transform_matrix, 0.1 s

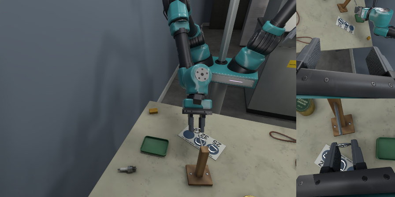R 802 4 134, 66 22 -72, 37 -93 6, 24. L 473 269 338, 76 -40 -52, -19 -89 41, 94. Camera 1189 54 563, -68 -41 -61, -46 88 -8
right matrix: 0.650 0.375 0.661 0.802 0.305 -0.925 0.225 0.004 0.696 0.055 -0.716 0.134; gripper: 0.024
left matrix: 0.626 -0.191 0.756 0.473 0.212 -0.891 -0.401 0.269 0.751 0.411 -0.518 0.338; gripper: 0.094

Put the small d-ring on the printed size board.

right matrix: 0.731 0.304 0.610 0.790 0.244 -0.952 0.183 0.000 0.637 0.015 -0.771 0.131; gripper: 0.000
left matrix: 0.626 -0.191 0.756 0.473 0.211 -0.892 -0.400 0.269 0.751 0.411 -0.518 0.338
